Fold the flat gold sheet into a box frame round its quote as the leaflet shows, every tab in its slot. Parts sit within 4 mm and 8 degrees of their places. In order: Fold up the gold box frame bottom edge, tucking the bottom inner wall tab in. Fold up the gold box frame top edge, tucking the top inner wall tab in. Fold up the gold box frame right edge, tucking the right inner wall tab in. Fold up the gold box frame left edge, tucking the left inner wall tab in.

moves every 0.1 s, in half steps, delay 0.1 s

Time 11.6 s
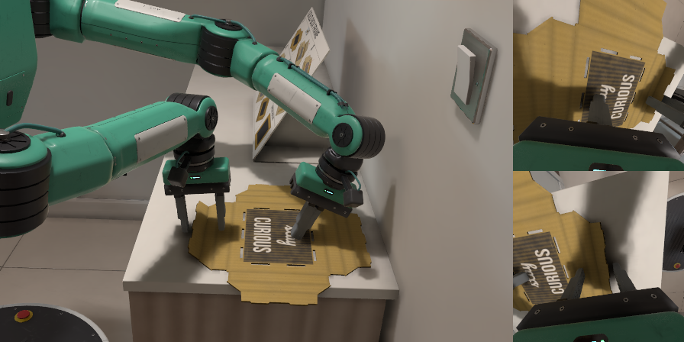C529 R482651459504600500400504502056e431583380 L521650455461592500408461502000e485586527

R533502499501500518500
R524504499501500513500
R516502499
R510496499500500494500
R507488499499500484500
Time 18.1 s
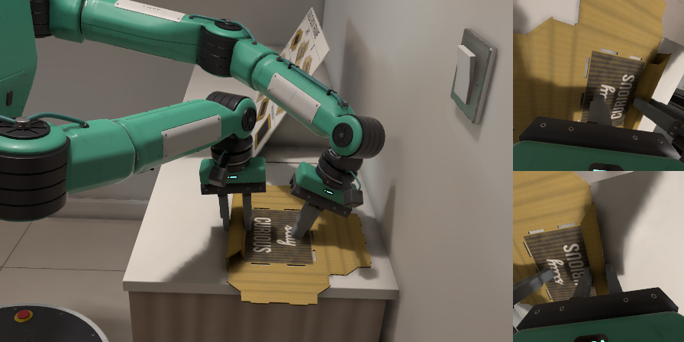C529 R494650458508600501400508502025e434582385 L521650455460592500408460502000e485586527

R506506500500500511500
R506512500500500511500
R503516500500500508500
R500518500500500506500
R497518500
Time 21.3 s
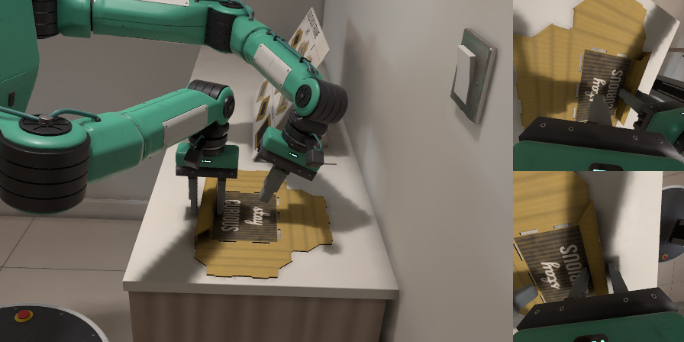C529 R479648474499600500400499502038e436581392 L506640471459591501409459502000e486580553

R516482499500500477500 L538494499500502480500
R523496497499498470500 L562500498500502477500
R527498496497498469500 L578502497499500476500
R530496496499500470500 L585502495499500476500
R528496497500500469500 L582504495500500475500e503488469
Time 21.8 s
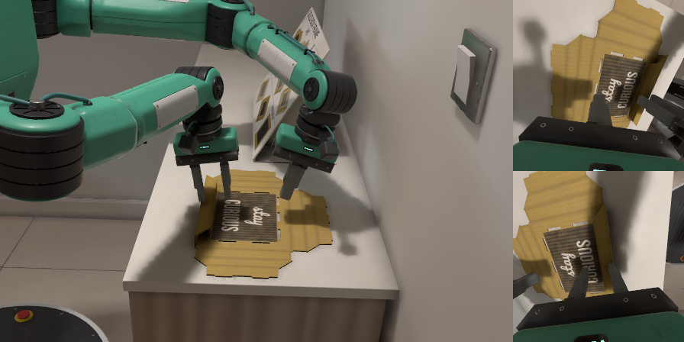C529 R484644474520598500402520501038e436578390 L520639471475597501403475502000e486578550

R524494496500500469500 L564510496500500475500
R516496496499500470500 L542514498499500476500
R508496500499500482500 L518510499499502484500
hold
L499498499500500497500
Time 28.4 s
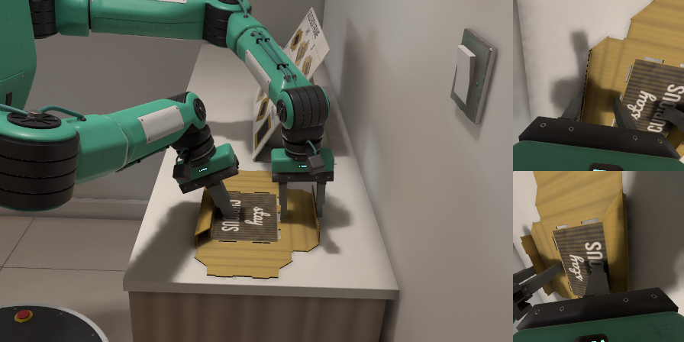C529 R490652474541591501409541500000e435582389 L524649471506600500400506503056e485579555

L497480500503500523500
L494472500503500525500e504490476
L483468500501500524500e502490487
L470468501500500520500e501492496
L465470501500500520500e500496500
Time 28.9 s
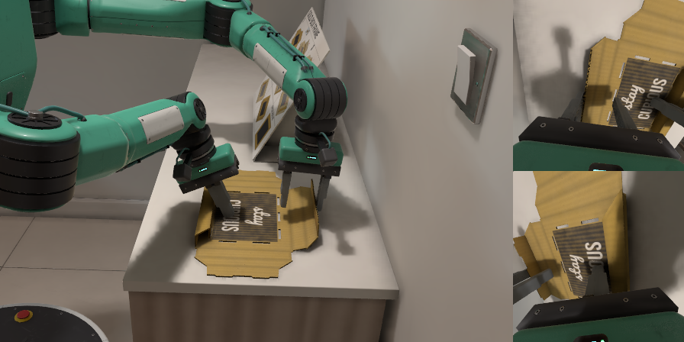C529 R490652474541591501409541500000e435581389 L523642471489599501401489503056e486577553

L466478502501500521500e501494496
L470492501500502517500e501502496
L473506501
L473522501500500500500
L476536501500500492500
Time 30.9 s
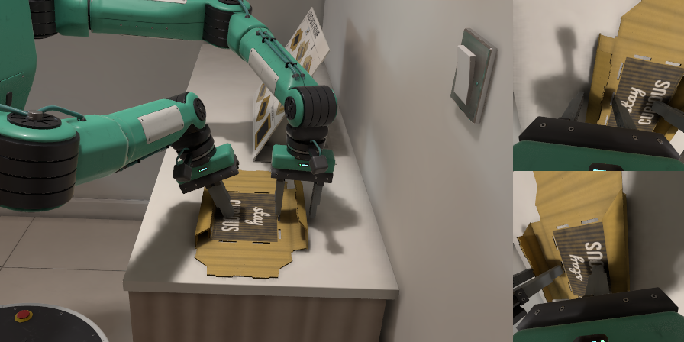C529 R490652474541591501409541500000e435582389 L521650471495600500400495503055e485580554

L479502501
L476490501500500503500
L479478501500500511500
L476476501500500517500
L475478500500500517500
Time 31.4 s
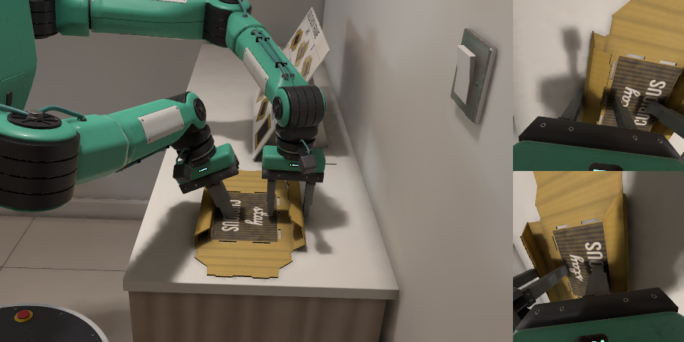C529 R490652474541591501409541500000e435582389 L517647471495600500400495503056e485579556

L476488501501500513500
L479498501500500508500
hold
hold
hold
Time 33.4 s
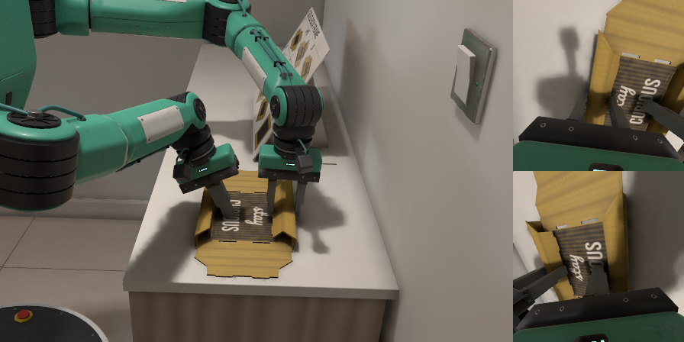C529 R490652474541591501409541500000e435582389 L516648471496600500400496503040e485579556

L500502500500500500490
L500502500500500500490
L500502500500500500490
L503504500500500500490
hold
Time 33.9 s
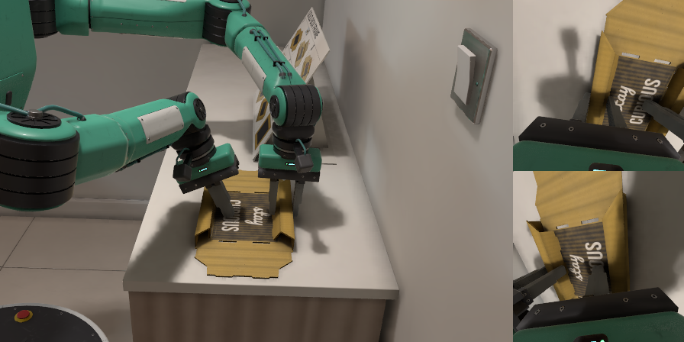C529 R490652474541591501409541500000e435582389 L516648471496600500400496503030e485579556

L500506500
L500506500500500500500
L501500501501500504493
L501496501501500507500
L501496501500500503500
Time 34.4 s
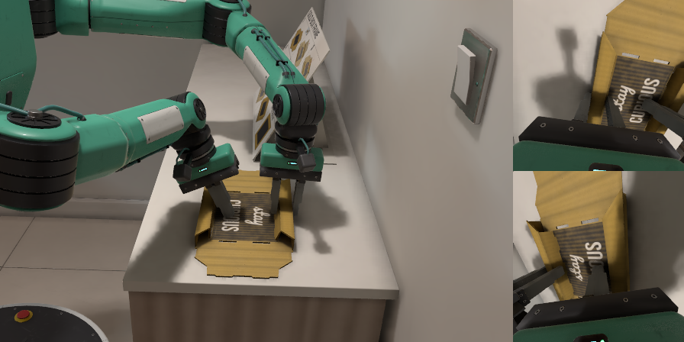C529 R490652474541591501409541500000e435582389 L516648471493600500400493503028e485579556

L501500501500500494500
L499506501500500489500
L497512500499500487500
L500516500500500489500
L503520500500500492500
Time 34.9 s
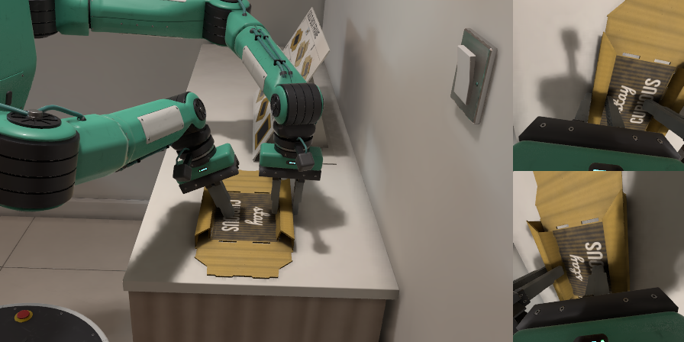C529 R490652474541591501409541500000e435582389 L516648471500600500400500503027e485579557

L504522501
L507524501
R507534496499502501500
hold
hold
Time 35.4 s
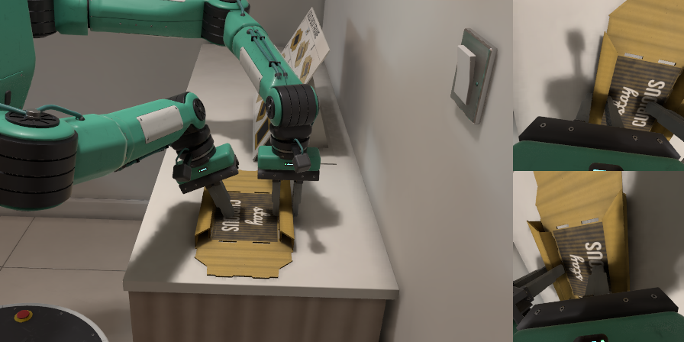C529 R490652474541591500409541500000e435582389 L517650471501600500400501503025e485580557

hold
R503530494 L501506501501500499514
R497520494 L501500501
R497486494 L501476501
R497452494499500501500 L499446501500498500500
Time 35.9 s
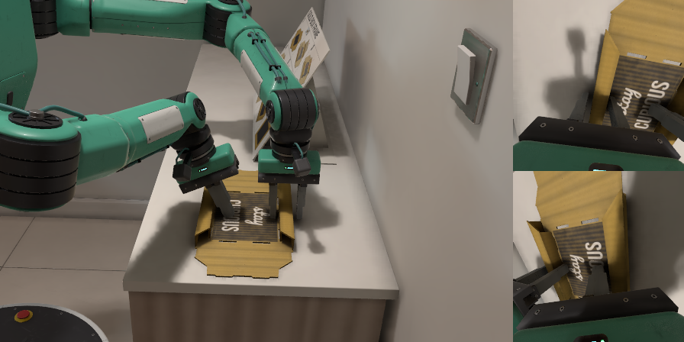C529 R490652474541591500409541500000e435581388 L518649472501600500400501503038e485579557

R496438499497486503500 L494450508499484501500e500474511
R492446500494470506500 L491474520497470503500
R492460489494462508500 L493492535496462504500
R492464472494460508500 L494494542496460504500
R488476456493462507500 L492494547496460504500
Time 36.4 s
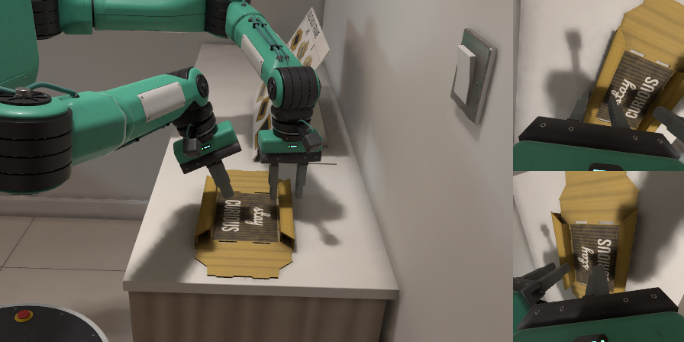C529 R489638470535594506410535473000e434572383 L516642479499600497403498475038e483575565

R485484448493462507500 L491492545496460504500
R484492443494462508500 L491492545496460504500
R484494443494460508500 L492492547497462506500
R485498442494460508500 L491492545497462506500e483494545
R485498442494460508500 L487492544496462504500
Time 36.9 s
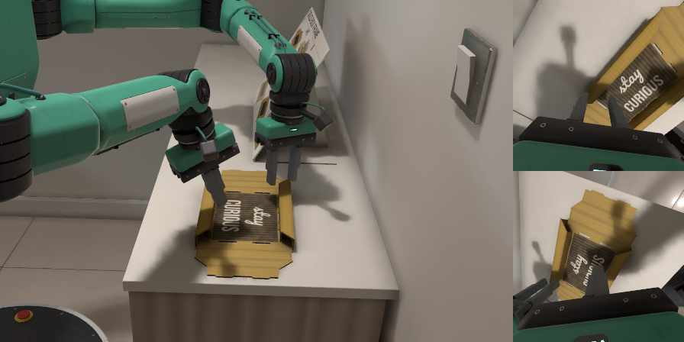C529 R486637457527596511422528444000e427569370 L515640490497600493416493446038e479575578

R485500442493462507500 L476490538496460504500
R484500443493462507500 L467492529496460504500
R485500442494462508500 L460494511496462504500
R488500439494462508500e476492470 L456496492496462504500
R494500439493460507500e480496474 L456496476497462506500
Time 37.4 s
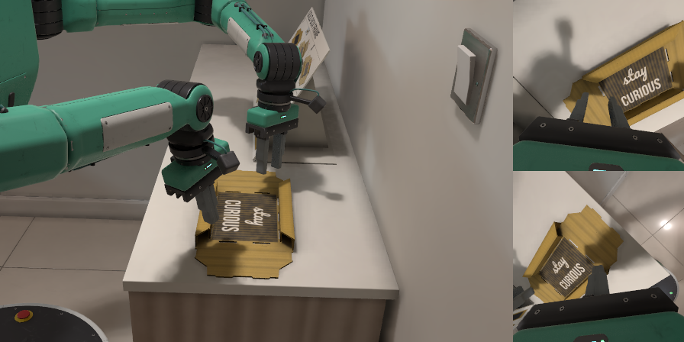C529 R483637442517598513444520419000e419568360 L506639495497599487441488421038e474575588

R499500445493460507500e486498483 L458496468497460506500e506490492
R516502465494462508500 L461498466494460506500e506506489
R533506488493462507500 L461502468494462506500
R537514500493460507500 L461500471496462504500
R524532496493460507500 L461506474496462504500
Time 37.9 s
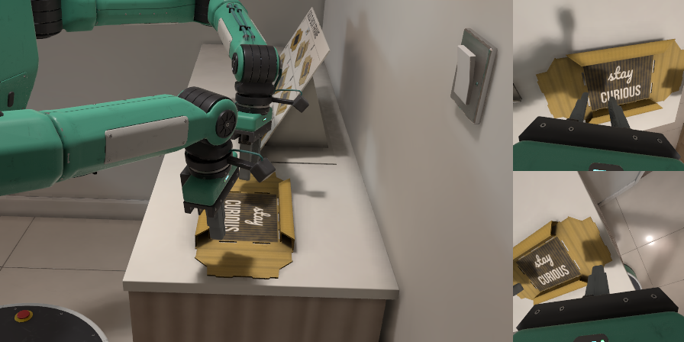C529 R488639434506599511475512404000e421568362 L497639487497598483472482405038e475575587

R510534490493462507500 L468510484496460504500
R502526487493464507500 L479512496496464504500
R497514491496476504500 L489508503497476503500
hold
R497498500 L499498499
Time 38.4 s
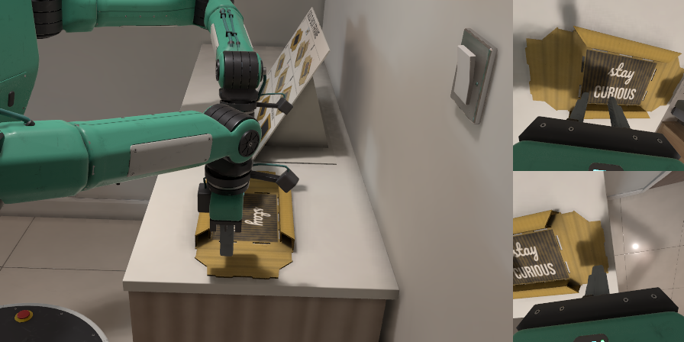C529 R490645432500600507499507400000e423571365 L492641486499598479497479402038e474577588

hold
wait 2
L496496499
L493496499
hold
hold
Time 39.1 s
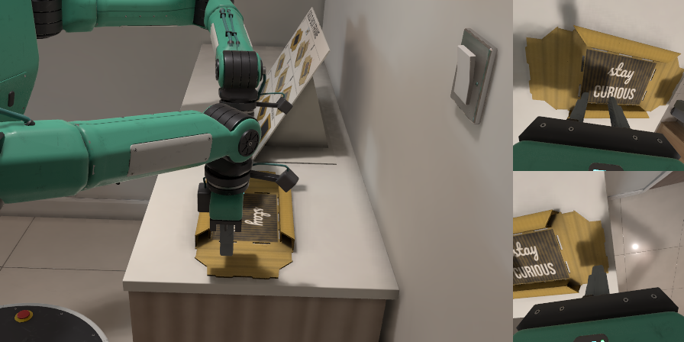C529 R490644432500600507499507400000e424571365 L492641485499598479497479402038e474577588

hold
R496516499500500500540 L496520499500500500462
R496534499500500500540 L493540499
R496538499500500500540 L493544499
R499528499500500500534 L496534499
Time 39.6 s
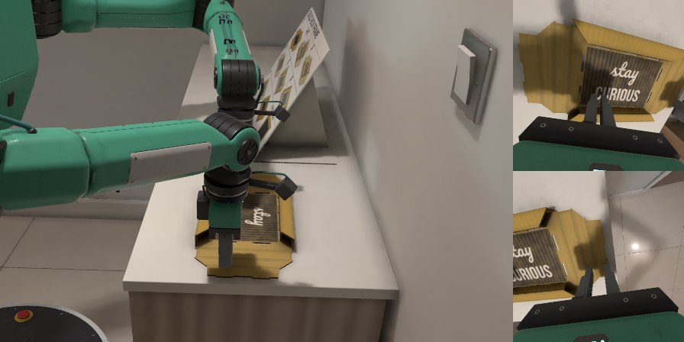C529 R490650432500600507499507400040e424574366 L491647485499598479497479402000e474580587

R497520500 L496528499
R497514500 L497524500e503508492
R497510500 L497520500e503502494
R499510499 L497522500
L497524500
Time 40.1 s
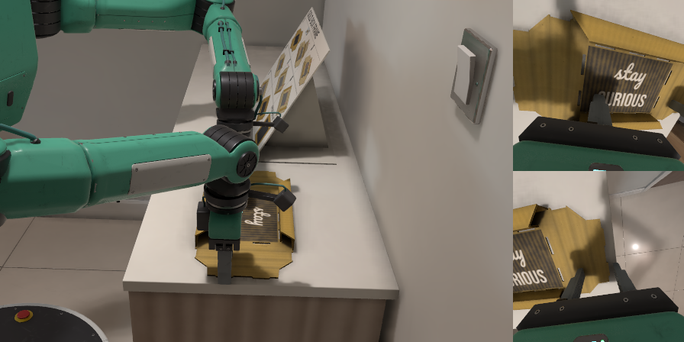C529 R490653433500600507499507400055e424576366 L491651485500598479497479402000e474581587

R499510499
hold
hold
R497506506
R497502514 L496524499
R497500517500500500500
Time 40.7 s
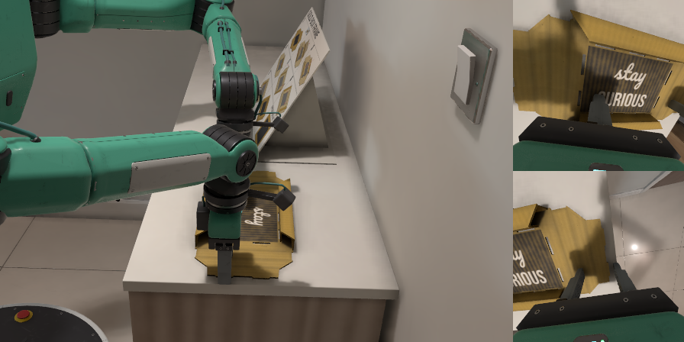C529 R489653433500600506499506400056e425576367 L491651485500598479497479402000e474581587

R497498517
R498496510497500500500
R498490510496500501500
R498484510496498501500
R498482513496498501500
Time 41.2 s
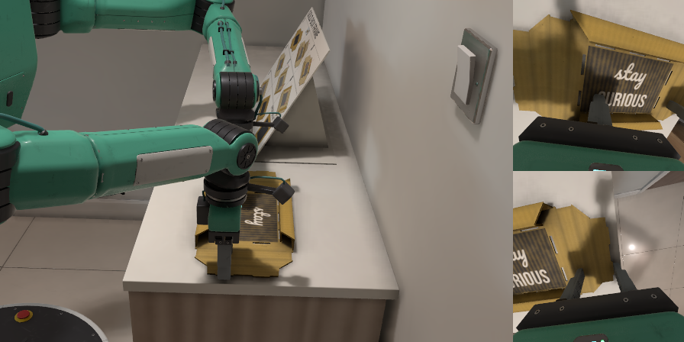C529 R489651435500600502499502400056e426574369 L491651485500598479497479402000e474581586

R498484516497500500500
R498484521497500500500
R498486527
R498490530500498500500
R500494520
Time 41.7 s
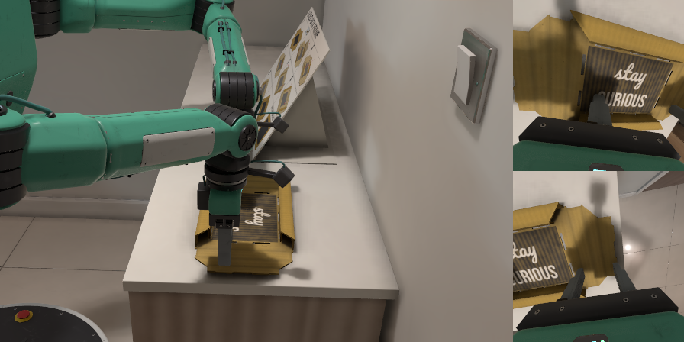C529 R489648439500600498500498400055e428572373 L491651485500598479497479402000e474581586

R501494507
R499496484506500500500
R498502463508500500500
R499516459511500500500
R499526473514500500500
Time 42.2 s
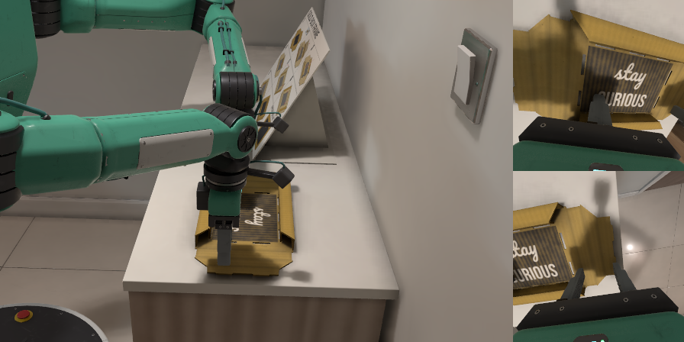C529 R489649435500600503500503400055e426573368 L491651485500598479497479402000e474581586

R499522487
hold
R501500499
hold
hold
R500508497
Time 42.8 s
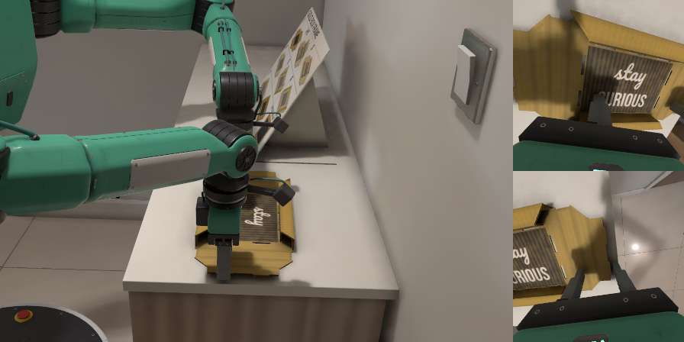C529 R489651433500600507499507400055e424576366 L491651485500598479497479402000e474581586

R501514496
R500510503
R501502513
R501500516
R501498513497500500500
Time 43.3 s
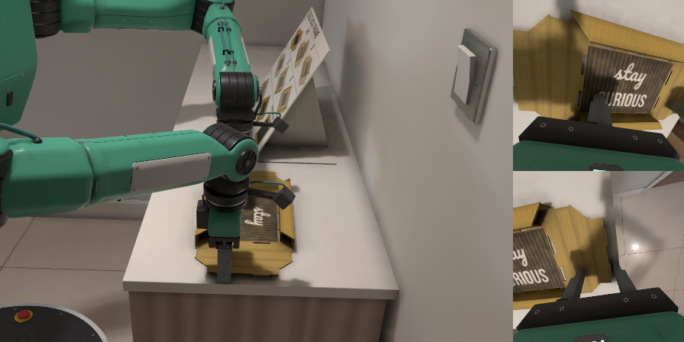C529 R489653435500600506499506400056e425576368 L491651485500598479497479402000e474581586

R498496510496500499500
R500492511496500499500
R500486511496498501500
R498482513496498501500
R498484516497500500500
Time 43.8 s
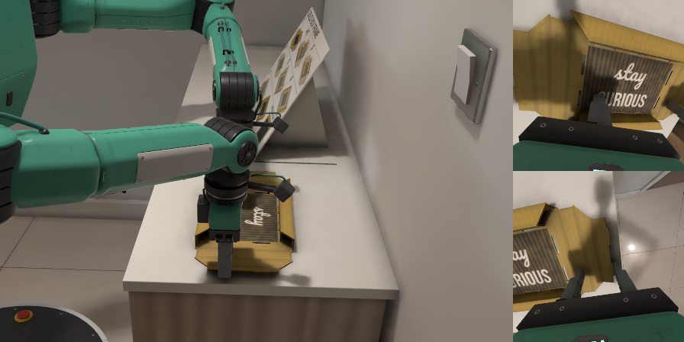C529 R490651435500600501499501400056e427574370 L491651485500598479497479402000e474581586

R500488517497500500500
R500488520
R500490520500498500500
R500492517500500500500
R498494510
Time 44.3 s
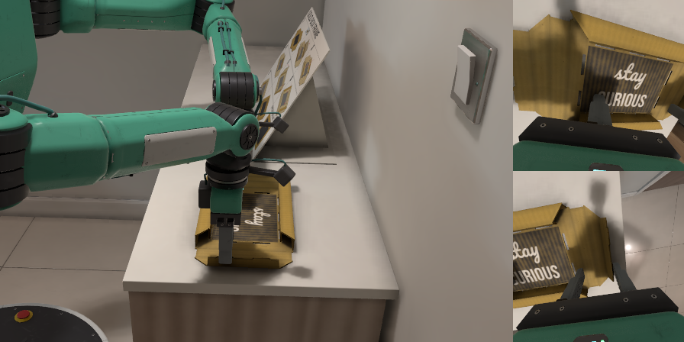C529 R490648439500600498500498400055e429572373 L491651485500598479497479402000e474581586

R499498487506500500500
R498504463508500500500
R499516459511500500500
R500526475513500499500e482518473
R500522489508500500500
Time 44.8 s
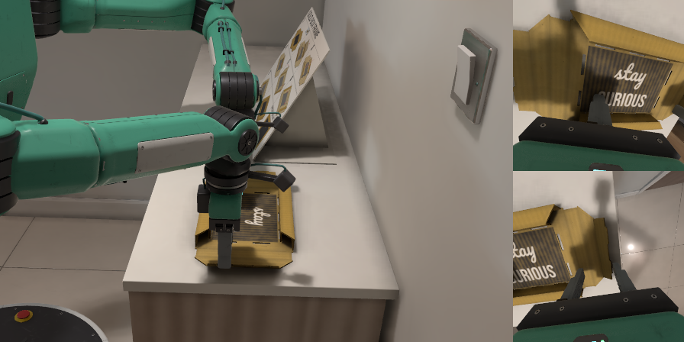C529 R489649434500600504499504400055e425574367 L491651485500598479497479402000e474582587

hold
hold
R499500499
hold
hold
R500502497
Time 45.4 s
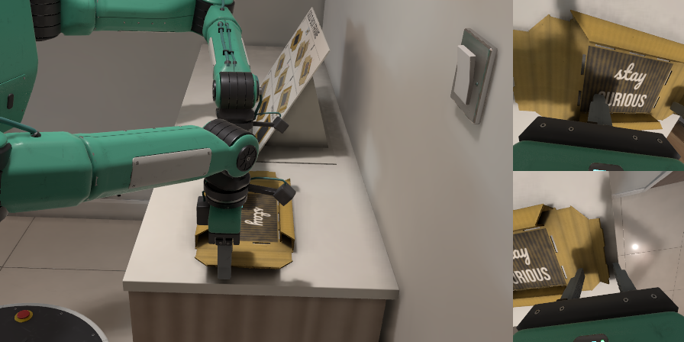C529 R489651434500600507499507400055e425575367 L491651485500598479497479402000e474582587

R501502496
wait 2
R500500500
hold
R498502510497500500500
R498506527489500500500
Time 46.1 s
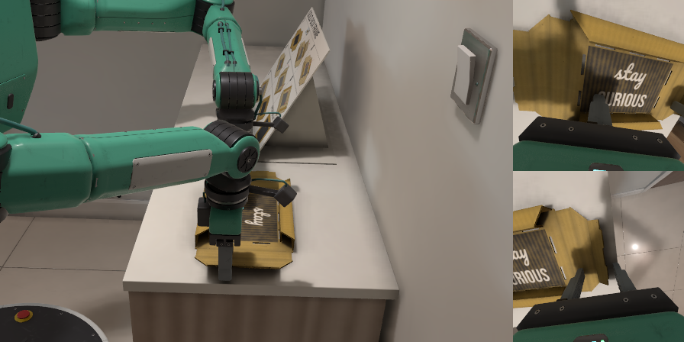C529 R490651433500600506499506400055e425575367 L491651485500598479497479402000e474582587

R498506538486500500500
R500502537486500500500
R498500530490500501500
R500496517494500500500
R500488506500500500500
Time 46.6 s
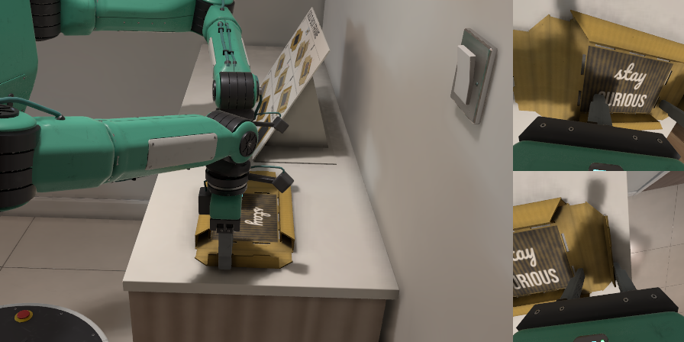C529 R489652441499600495499495400056e430573376 L491651485500598479497479402000e474582587

R500482503507498499500
R500476506516498499500
R500470511521500499500
R500466520523500500500
R498466530523500500500
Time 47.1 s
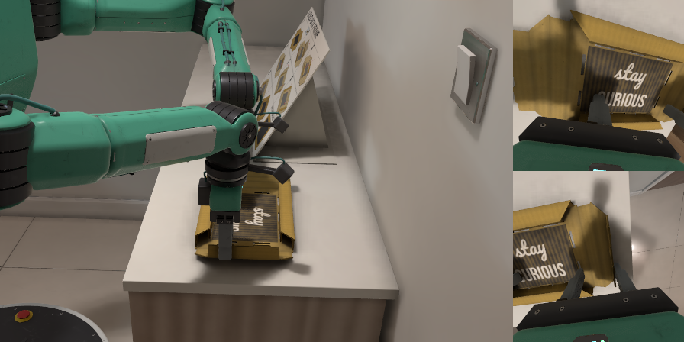C529 R489646442500600505499505400056e428572372 L491651485500598479497479402000e474582587

R500472534520500500500
R498480533517500500500
R500492531514498500500
R498506530514498500500
R498518527511500500500
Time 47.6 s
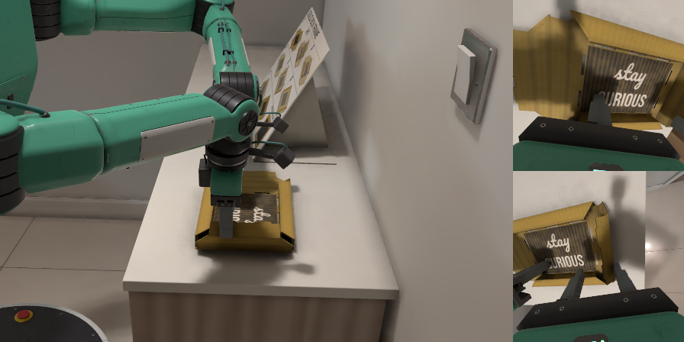C529 R490640449500598519500519402056e427574371 L491651485500598479497479402000e474582587

R498530521
R500538514501500501500
R499542507496500501500
R499538504489500500500
R499526501483500500500
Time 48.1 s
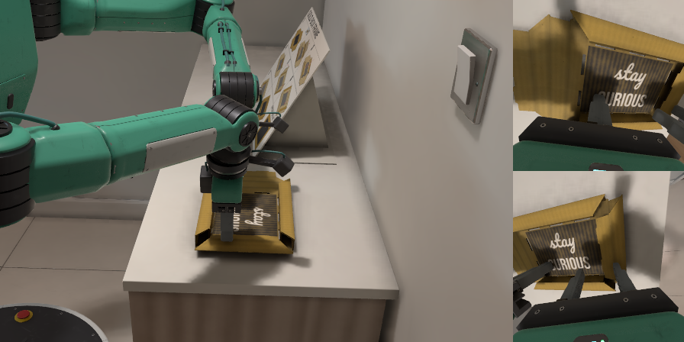C529 R490647453500598519500519402055e429578375 L491651485500598479497479402000e474582587

R499506499479500501500
R499486496480500503500
R499476487484500501500
R499478476489500500500
R499484470492500500500
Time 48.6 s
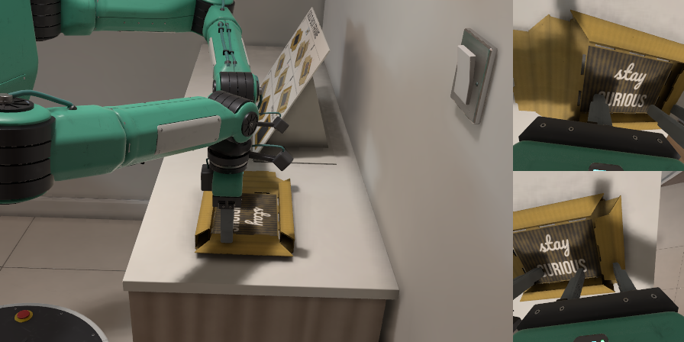C529 R489646452500600503500503400055e432572379 L491651485500598479497479402000e474582587

R500490469
R499508473503500500500
R499532476510500499500
R499542484511500500500
R499536496508500500500
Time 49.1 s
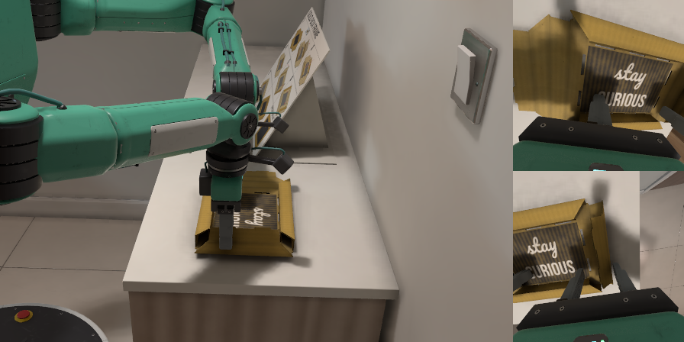C529 R489650445500600505500505400055e429575374 L491651485500598479497479402000e474582587

R501518507508500500500
R500504514510500499500
R500488517511500500500
R498476518514500500500
R500474520514500500500
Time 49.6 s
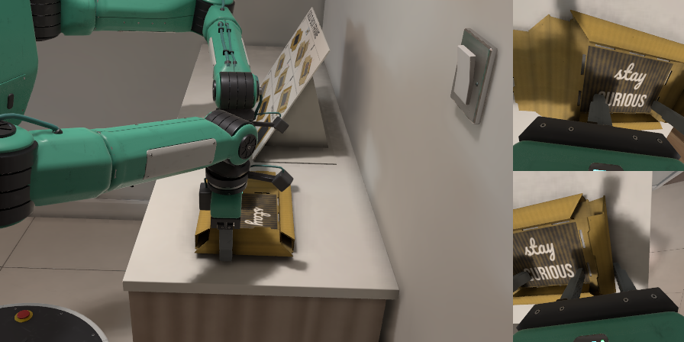C529 R489651448500599513500513401056e428577373 L491651485500598479497479402000e474582587

R500480520513500499500
R500488517511500500500
R498490516508500500500e500500500
R500494511506500500500e500496500
R499496507
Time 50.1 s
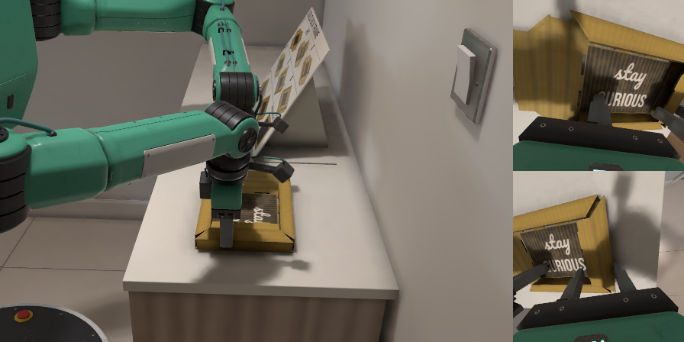C529 R489647452500598522499522402056e428577372 L491651485500598479497479402000e474582587

hold
hold
R500498500500500500484
hold
R500498506503500500500
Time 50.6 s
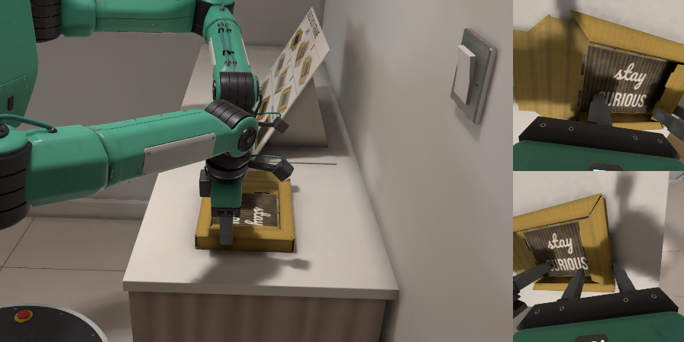C529 R489647451500598522499522402041e428577372 L491651485500598479497479402000e474582587

hold
hold
R500502506494498500500
R499506504486498500500
R500512503477500500500
R500516500476500501500
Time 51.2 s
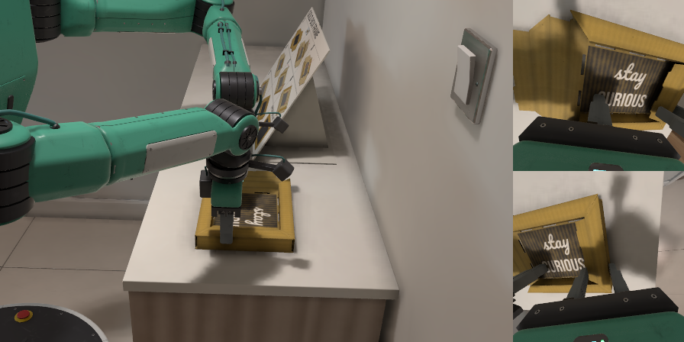C529 R489647451500599515499515401040e430575375 L491651485500598479497479402000e474582587

R500520494480500500500
R500522489486498500500
R500516489
R499504493497500500500
hold
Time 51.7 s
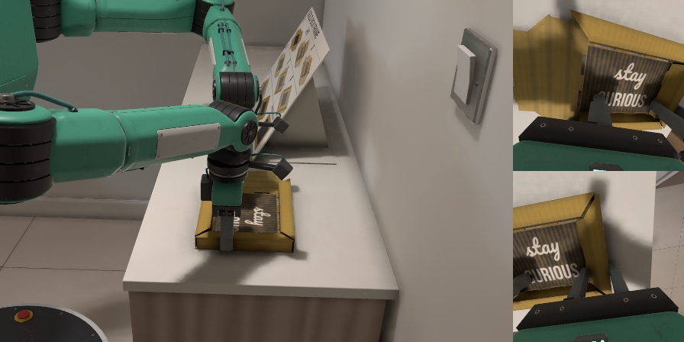C529 R489651450500600501500501400040e432574379 L491651485500598479497479402000e474582587

hold
R500500500500500500490
R500500500500500500490
R500500500500500500490
R500502497500500500492
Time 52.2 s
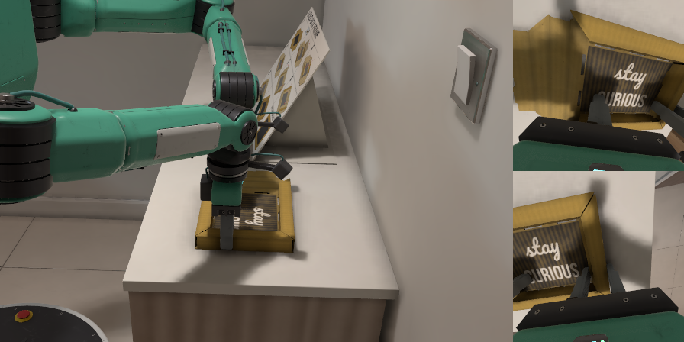C529 R489651450500600501499501400030e432573379 L491651485500598479497479402000e474582587

hold
hold
hold
R500498503
R501492501
hold
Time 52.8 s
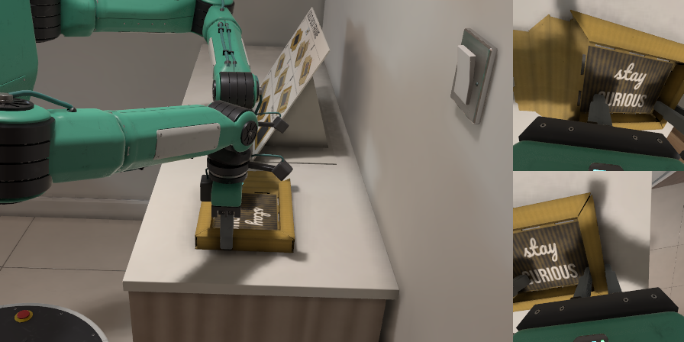C529 R489651449500600500499500400025e432573379 L491651485500598479497479402000e474582587

R500492503500498500500
R500498503503498500500
R501504504507500499500
R500512506507500499500
R500516506
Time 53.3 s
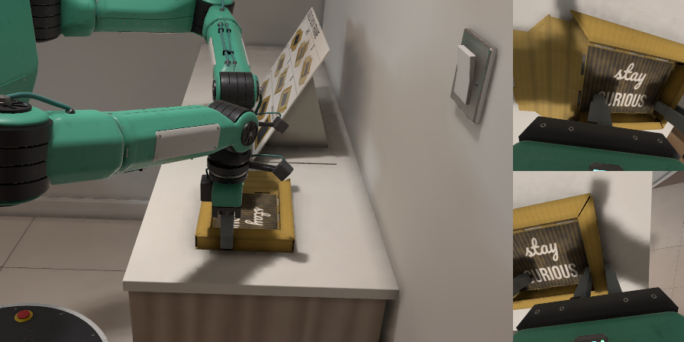C529 R490651449500600503499503400025e431574378 L491651485500598479497479402000e474582587

R500514500500498500500
R499512496497498500500
R499510493
R500508494499500501500
hold
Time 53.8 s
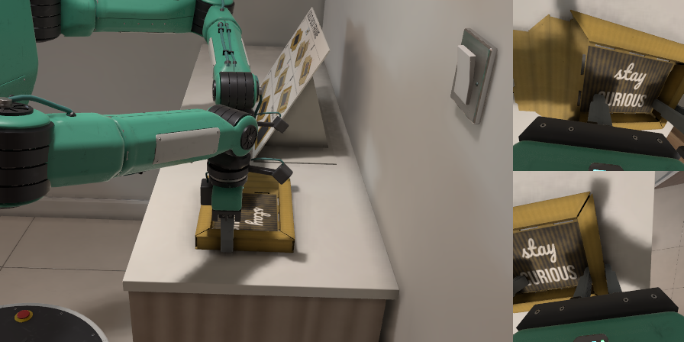C529 R490652449500600501500501400025e432575379 L491651485500598479497479402000e474582587

hold
R499502496500500500513 L496518501
R499496496 L496508501
R499472499 L496476501
R499444501 L496442504
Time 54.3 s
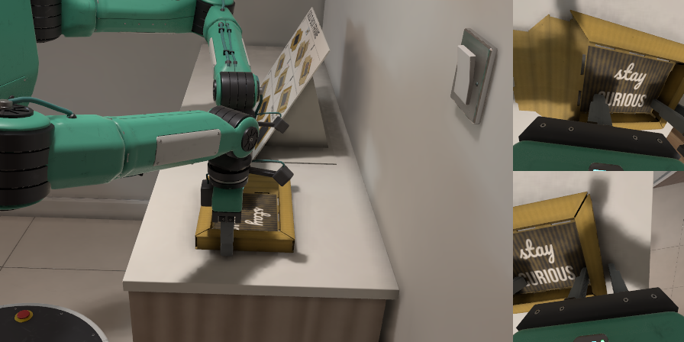C529 R490651448499600501499501400038e431574378 L491650485499598480497480402000e474582587

R496444501504500499500 L497440520503500500500e494472514
R496464504510500499500 L497466542507500499500e488472523
R497484517514500500500 L499484565510500499500e477484539
R498496533514500500500 L505486582511500500500e468490551
R501502541514500500500 L503488592511500500500e461490558
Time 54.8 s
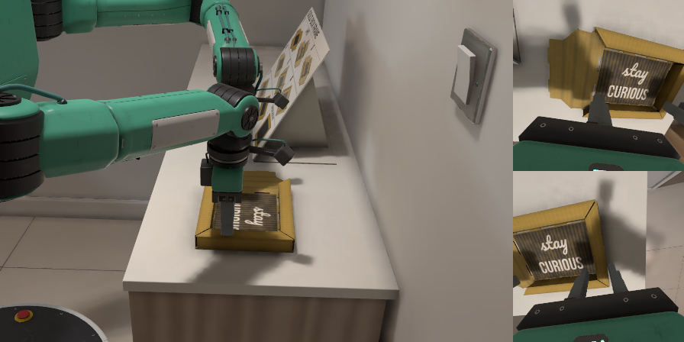C529 R490643452500600509499509400038e430571377 L491641498499599485497485401000e469576596

R500504540514500500500 L501494589510500499500e461490552
R497506531516500499500 L501506566510500499500
R498502521513500499500 L500516540510500499500
R498500510508500500500 L498514516508500500500
hold
